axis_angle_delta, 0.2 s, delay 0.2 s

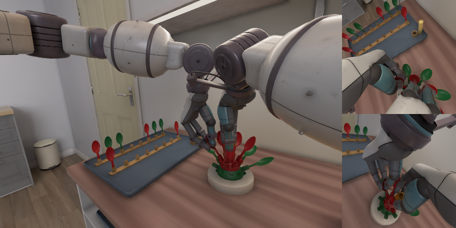R 785 52 127, 0 0 -100, 91 42 0, 22, tips 19 34 153, 33 75 153, 9 78 154. L 776 110 111, 9 -47 -88, 1 -88 48, 0, tips 24 -52 151, 39 -67 155, 13 -68 156. Base. Camera 348 -146 323, 70 68 -23, 68 -73 -7

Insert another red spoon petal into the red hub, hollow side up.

right position: 0.0 0.1 -0.2; rotation: 0.21 0.83 0.52 0.1; gripper: 3.9; thumb: 0.2 -0.7 -0.1; index: 0.0 1.1 0.1; middle: 0.0 1.1 0.0
left position: 0.0 0.2 0.3; rotation: -0.78 0.33 -0.52 0.1; gripper: 2.1; thumb: -0.2 1.7 0.2; index: -0.2 -1.4 -0.1; middle: -0.2 -1.3 -0.2
base: 0.0 0.0 0.0
